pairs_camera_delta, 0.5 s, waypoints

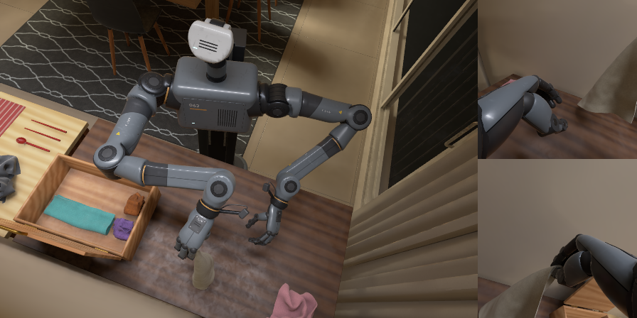R -132 264 848, -25 66 71, -49 55 -68, 0, tips 17 42 121, 24 55 124, 6 55 124, -13 49 121. L 45 264 1072, -76 46 46, -27 -87 42, 34, tips 16 -22 124, 26 -72 125, 6 -72 125, -15 -73 121. Base. Camera 2074, 8 -45 -89

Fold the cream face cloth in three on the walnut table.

R: position x=+9 y=+9 z=-5 rotation rx=-0.8 ry=+5.1 rz=+9.2 thumb thumb_x=+4 thumb_y=+25 thumb_z=-12 index index_x=-1 index_y=-17 index_z=-7 middle middle_x=+0 middle_y=-9 middle_z=-4 ring ring_x=+0 ring_y=+1 ring_z=+0 | L: position x=-40 y=+5 z=-4 rotation rx=-1.0 ry=-8.7 rz=-6.6 grip=-1 thumb thumb_x=+0 thumb_y=+0 thumb_z=+0 index index_x=+0 index_y=+0 index_z=+0 middle middle_x=+0 middle_y=+0 middle_z=+0 ring ring_x=+0 ring_y=+0 ring_z=+0 | base forward=+0 left=+0 turn_left=+0.0
